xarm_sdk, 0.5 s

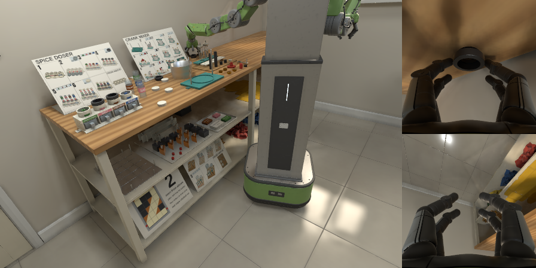R 503 -359 981, 25 0 -97, 2 100 0, 38, tips 19 -27 147, 18 27 146, -18 27 147, -18 -26 147. L 536 747 882, 54 20 -82, -34 94 0, 56, tips 18 35 147, 18 -37 147, -18 -43 147, -18 43 147. Base. Camera -1359 66 1333, 80 29 -53, 29 -95 -9
right.set_servo_cartesian([503.3, -358.5, 981.3, 180.0, 14.6, 179.1])
right.set_gripper_position(254)
right.move_thumb(18.5, -26.9, 147.0)
right.move_index(18.4, 26.8, 146.2)
right.move_middle(-18.4, 26.6, 146.8)
right.move_ring(-18.4, -26.4, 146.6)
left.set_servo_cartesian([535.5, 746.9, 882.2, -180.0, 34.9, -160.0])
left.set_gripper_position(380)
left.move_thumb(18.2, 35.4, 146.8)
left.move_index(18.4, -36.9, 146.9)
left.move_middle(-18.4, -43.2, 146.9)
left.move_ring(-18.4, 43.0, 147.0)
base.move(0.0, 0.0, 0.0)

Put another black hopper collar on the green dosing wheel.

right.set_servo_cartesian([503.3, -358.5, 981.3, 179.9, 14.6, 179.1])
right.set_gripper_position(256)
right.move_thumb(18.6, -27.0, 146.9)
right.move_index(18.4, 27.1, 146.3)
right.move_middle(-18.4, 26.9, 146.9)
right.move_ring(-18.4, -26.7, 146.7)
left.set_servo_cartesian([535.5, 746.9, 882.3, -179.9, 34.9, -160.0])
left.set_gripper_position(249)
left.move_thumb(19.3, 19.5, 144.5)
left.move_index(18.4, -17.3, 144.2)
left.move_middle(-18.4, -43.5, 147.0)
left.move_ring(-18.4, 43.3, 147.0)
